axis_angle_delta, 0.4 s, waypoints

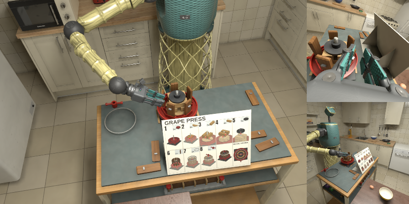R 729 -108 1094, 0 90 -43, 100 -1 -1, 26. Base. Camera 1598 35 2110, -64 -13 -76, -11 99 -8

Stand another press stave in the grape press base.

position: 5.0 11.5 9.2; rotation: -0.99 -0.03 0.10 27.6
base: 0.0 0.0 0.1
